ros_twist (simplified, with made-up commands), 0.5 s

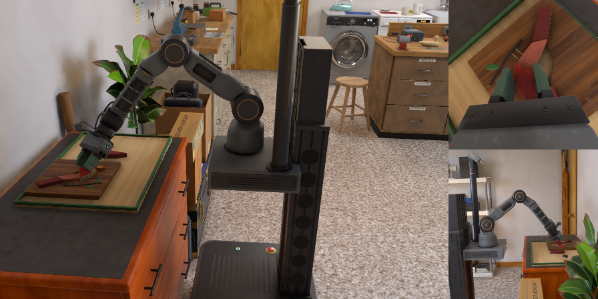R 611 175 72, 39 63 -67, 85 -53 0, 36. Base. Camera 47 1514 755, 5 -91 -41, -100 -7 1

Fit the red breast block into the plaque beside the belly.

twist: {linear: {x: 0.000, y: 0.001, z: -0.020}, angular: {x: 0.00, y: 0.00, z: 0.00}}
gripper: {position: 0.032}
cmd_vel: {linear: {x: 0.000, y: 0.000}, angular: {z: 0.000}}
